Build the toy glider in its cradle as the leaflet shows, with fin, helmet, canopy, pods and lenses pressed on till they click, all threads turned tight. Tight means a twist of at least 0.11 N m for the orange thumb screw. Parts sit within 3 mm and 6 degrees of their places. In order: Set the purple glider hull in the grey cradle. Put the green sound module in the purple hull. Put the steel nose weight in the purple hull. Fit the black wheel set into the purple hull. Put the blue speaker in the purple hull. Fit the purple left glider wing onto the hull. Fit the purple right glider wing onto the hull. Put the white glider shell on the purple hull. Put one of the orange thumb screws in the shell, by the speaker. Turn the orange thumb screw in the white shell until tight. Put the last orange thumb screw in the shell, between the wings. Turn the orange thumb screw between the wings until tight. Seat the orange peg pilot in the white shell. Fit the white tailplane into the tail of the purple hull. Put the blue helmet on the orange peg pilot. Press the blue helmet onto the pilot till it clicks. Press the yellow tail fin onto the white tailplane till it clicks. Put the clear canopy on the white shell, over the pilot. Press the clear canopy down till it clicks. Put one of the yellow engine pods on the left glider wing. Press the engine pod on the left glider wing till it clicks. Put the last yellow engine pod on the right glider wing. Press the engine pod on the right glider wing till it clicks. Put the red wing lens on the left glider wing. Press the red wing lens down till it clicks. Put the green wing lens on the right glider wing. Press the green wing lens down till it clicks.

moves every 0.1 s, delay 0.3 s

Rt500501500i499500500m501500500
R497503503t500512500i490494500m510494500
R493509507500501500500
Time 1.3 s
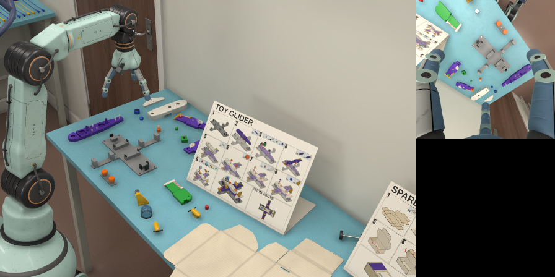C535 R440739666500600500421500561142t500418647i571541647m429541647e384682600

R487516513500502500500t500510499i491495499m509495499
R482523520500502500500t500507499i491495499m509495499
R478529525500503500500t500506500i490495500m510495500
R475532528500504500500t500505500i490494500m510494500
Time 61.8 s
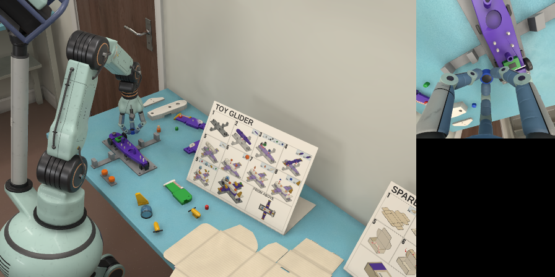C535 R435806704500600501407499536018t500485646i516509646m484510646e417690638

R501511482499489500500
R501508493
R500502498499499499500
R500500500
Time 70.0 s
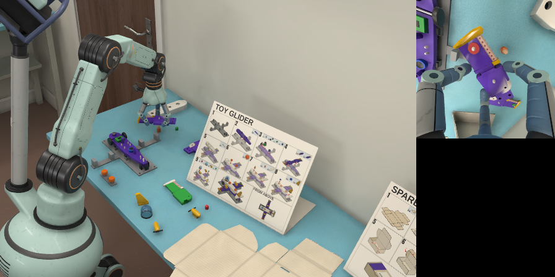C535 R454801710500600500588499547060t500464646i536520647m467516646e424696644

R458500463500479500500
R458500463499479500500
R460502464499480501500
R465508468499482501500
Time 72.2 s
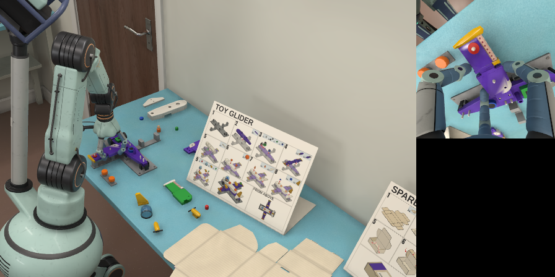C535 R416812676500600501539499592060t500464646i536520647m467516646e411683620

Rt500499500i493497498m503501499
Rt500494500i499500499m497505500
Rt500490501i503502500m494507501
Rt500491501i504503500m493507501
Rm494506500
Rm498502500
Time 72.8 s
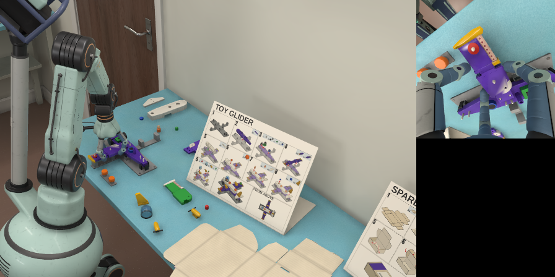C535 R416812676500600501539499592062t500462646i537521647m466516646e411683621

hold
R500498500
R500491500i499500500
R502484500500501500500
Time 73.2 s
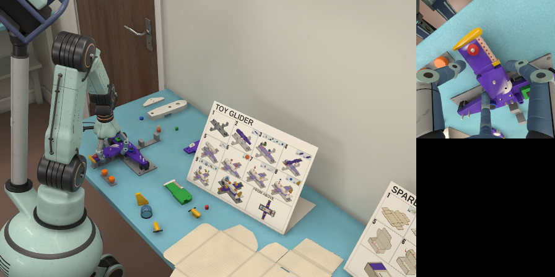C535 R416812676500600501539499592077t500454647i540523647m459524647e411683621

R514480503500509500500
R528480508500519500500t500499500i501500500m499500500
R540487512499528500500
R549494514499533500500
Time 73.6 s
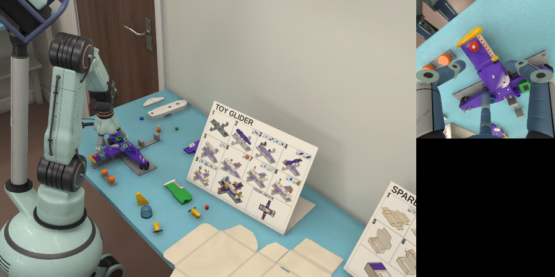C535 R416809676500600501539499592077t500454647i540523647m460524647e410682617

R553499515499536500500
R555500516499538499500
R554500516499538499500
R555500515500538499500
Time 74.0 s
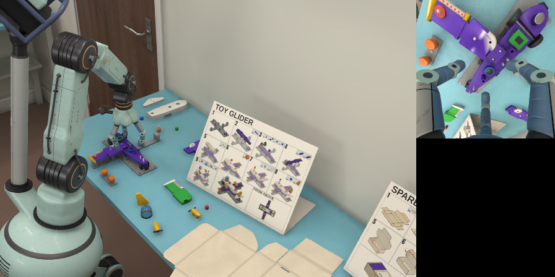C535 R432803681499600501571500571078t500453647i540523646m459523647e412683619

R554500515500537499500
R554500516500537499500
R554501516500537499500
R554501515500537499500
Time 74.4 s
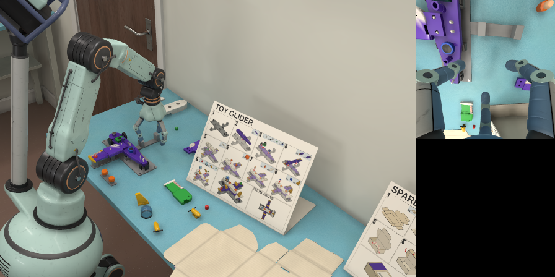C535 R459802688499600500599501513078t500453647i541523646m459523647e420688629

R554502515500538499500
R552505515500536498500
R543513513500530498500
R533520510500524499500
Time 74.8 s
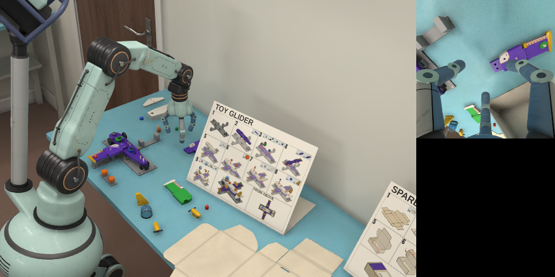C535 R483802695499600500590501457078t500453647i541523646m459523647e432696638

R520522507501514499500
R508518503501505499500
R501510501
R500503500
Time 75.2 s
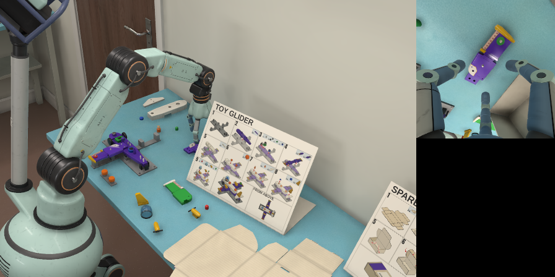C535 R501808700499600500565500424078t500453647i541523646m459523647e444708645

hold
R500500500500500500500
R499501500
R500508500
R500515500500501500500
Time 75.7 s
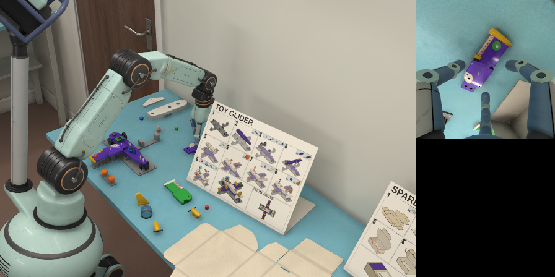C535 R502812700500600500564500423078t500453647i541523646m459523647e446710647

R500517500
R500515500
R500509500
hold
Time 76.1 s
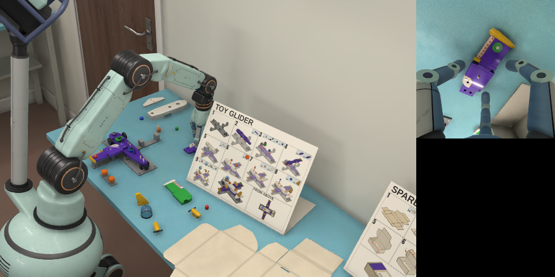C535 R502815700500600500563500422078t500453647i541523646m459523647e447712648

hold
Rt500506500i495497500m505497500
Rt500512500i490494500m510494500
Rt500512500i490494500m511494500
Rt500502499i497498499m503498499
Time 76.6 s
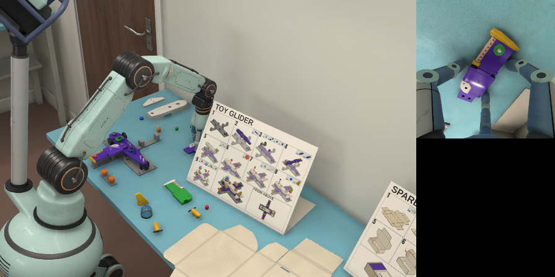C535 R502819700500600500563500422078t500453647i540523646m459523647e448713649

Rt500505498i497497499m505495498
hold
Rt500509499i495495499m506494499
Ri496495499m505494499
hold
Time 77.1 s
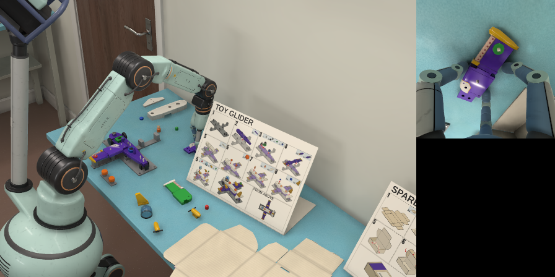C535 R502819700500600500563500422064t500459647i533520646m466521647e448713649

hold
R498493499t500507498m504493499
R494485497
R483479491
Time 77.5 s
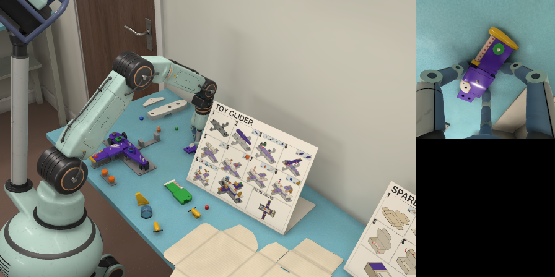C535 R502819700500600500563500422062t500459647i532519646m467521646e448713649

R472477484
R463477479500501500500i499495500m503493499
R457480476
R455481475499501501500
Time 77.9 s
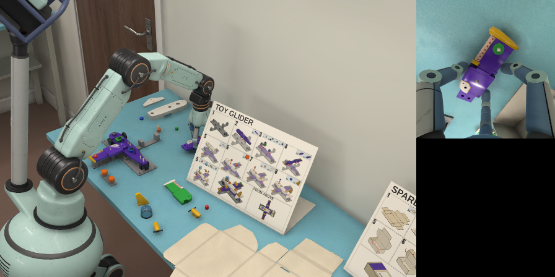C535 R498814698500600500563500422062t500459647i532519646m467520646e444708646

R455482475499502501500
R458485477
R464489480
R474495486
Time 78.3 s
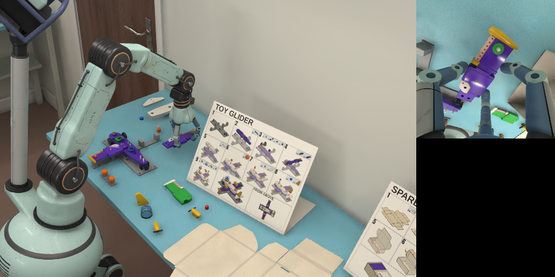C535 R480805688501600501562500421062t500458647i532519647m466520646e431694635

R483500491
R492502496
hold
hold
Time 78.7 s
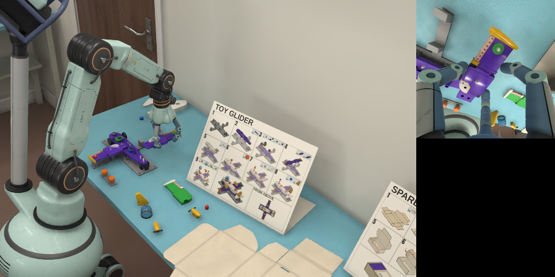C535 R465800680501600500561500421062t500458647i532519647m466519646e421687626

R500500500500501500500
hold
hold
hold
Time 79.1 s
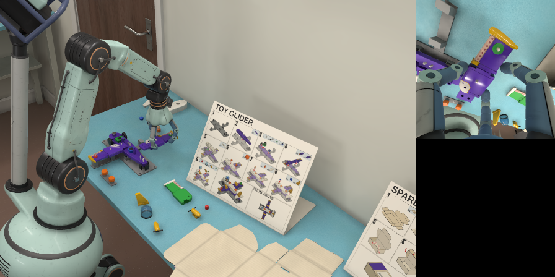C535 R463801679500600500561500420062t500458647i532519647m466519646e420686625

B500504500
B500511500
B500519500
B500525500
B500530500
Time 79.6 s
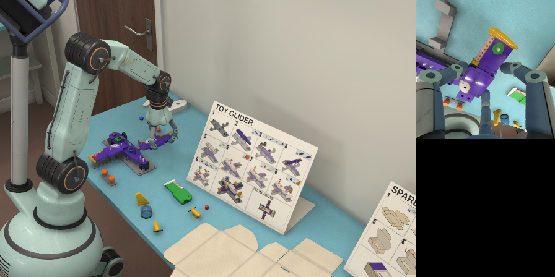C535 R463801679500600500560500420062t500458647i532519647m466519646e419686625

B499532501
B499532501
B500529500
B500525500
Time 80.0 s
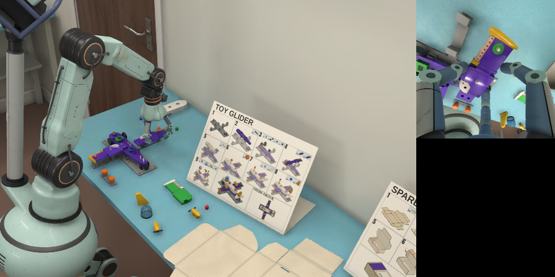C535 R456801687500600500560500420062t500458647i532519647m466519646e413686633

B500518500
B500511500
hold
hold
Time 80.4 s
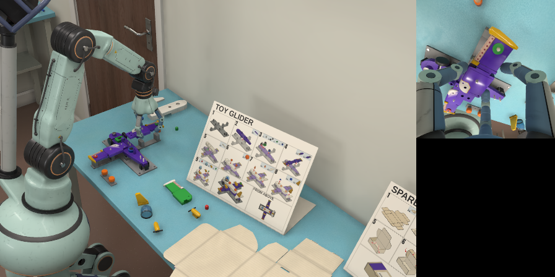C535 R448801698500600500560500420062t500458647i532519647m466519646e405686643

R501501499 B500500500
R500508499
R499515500
R500517499
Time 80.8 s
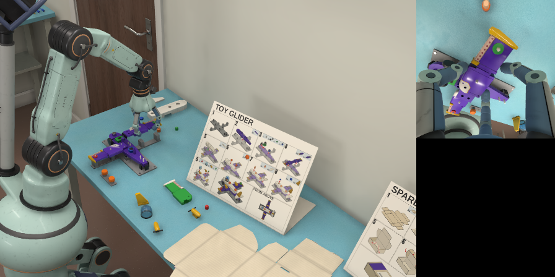C535 R446801700500600500560500420062t500458647i532519647m466519646e403686646

R501516498
R501509499
R500503500
hold
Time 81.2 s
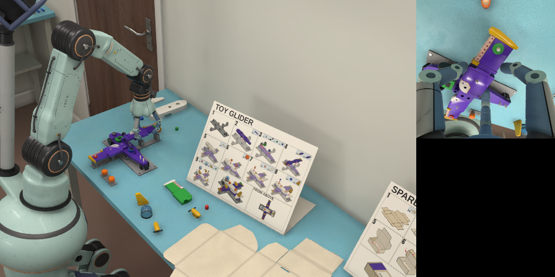C535 R446805700500600500560500420062t500458647i532519647m466519646e405687648

hold
R500501500501499500500
R500502500
R500504499
R500507500
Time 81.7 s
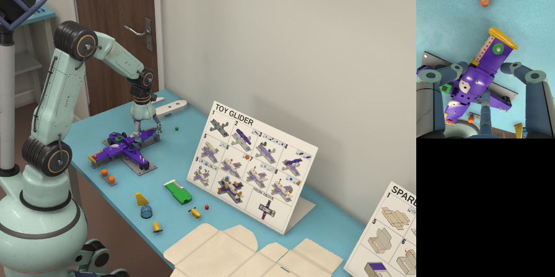C535 R446809699500600500560500420062t500458647i532519647m466519646e406688649

R500507500
R500506500
hold
R500501500
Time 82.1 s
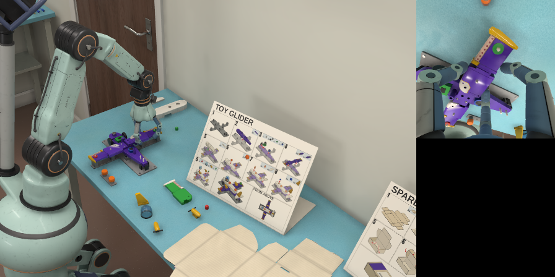C535 R446811699500600501561501421062t500458647i532519647m466519646e407689650

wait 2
Rt500504499i500498499m502497499
Rt500499500i499500500m501500500
Rt500498500i502501500m498501500
Rt500496500i504502500m496502500
Rt500495500i508504500m493503500
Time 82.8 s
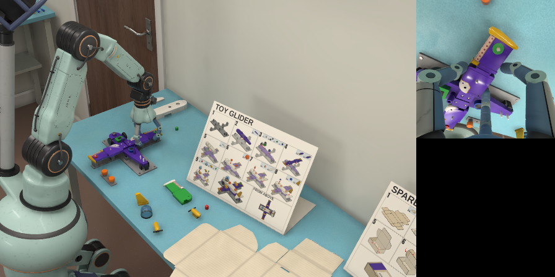C535 R446812699500600501561501421063t500458647i532519647m466520646e407689651

Rt500497500
Rt500501500m497501500
Rt500502500
R500495500t500501500
R500487500
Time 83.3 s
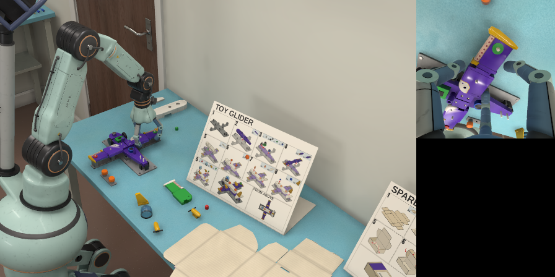C535 R446812699500600501561501421075t500452647i538522646m461523646e407689651

R503482508500496500500
R507481524500490500500
R511486539499483500500t500496500i504502500m496502500
R513493549499479500500
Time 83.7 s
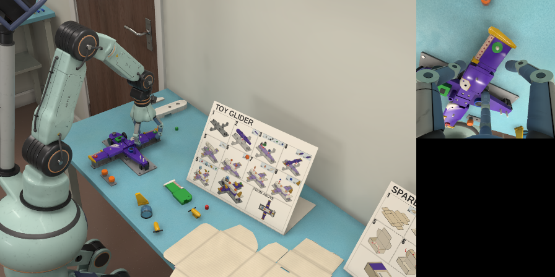C535 R446810699500600501561501421076t500454647i540523646m460523646e406688649

R515498554500477500500m497502500
R516500555500476500500
R516500556500476500500
R515501556501476500500
